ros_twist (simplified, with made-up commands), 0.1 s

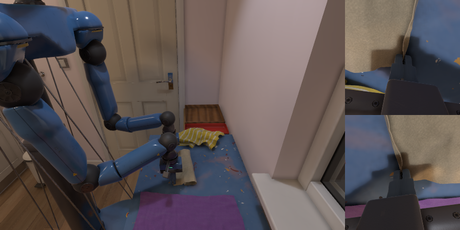R 431 -35 838, 4 1 -100, 100 7 4, 3. L 415 147 838, 4 0 -100, -100 -7 -4, 3. Base. Camera 494 -612 1504, -7 87 -48, 100 6 -5

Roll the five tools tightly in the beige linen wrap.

right_twist: {linear: {x: 0.000, y: 0.000, z: -0.004}, angular: {x: 0.00, y: 0.00, z: 0.00}}
right_gripper: {position: 0.013}
left_twist: {linear: {x: 0.003, y: 0.000, z: -0.008}, angular: {x: 0.00, y: 0.04, z: 0.00}}
left_gripper: {position: 0.013}
cmd_vel: {linear: {x: 0.000, y: 0.000}, angular: {z: 0.00}}
